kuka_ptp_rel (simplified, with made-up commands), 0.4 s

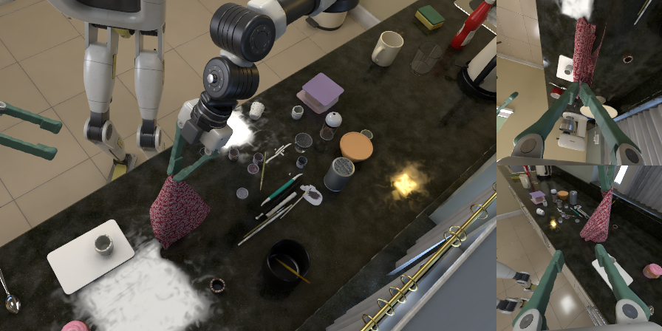R joints 119 33 -96 100 -29 26 -118, 559 34 248, -7 86 -51, 95 21 22, 67. L joints -32 126 70 101 -65 20 105, 620 322 283, 30 -34 -89, 63 77 -8, 1. Torso joints 485. Camera 1053 414 1065, -52 6 -85, -8 99 12

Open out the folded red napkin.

R: PTP_REL {A1 -10.60, A2 -5.50, A3 3.83, A4 -11.67, A5 7.76, A6 2.07, A7 5.14}
R: GRIP(61.7)
L: PTP_REL {A1 3.84, A2 0.00, A3 -0.67, A4 -6.09, A5 0.07, A6 11.00, A7 -15.90}
L: GRIP(0.0)
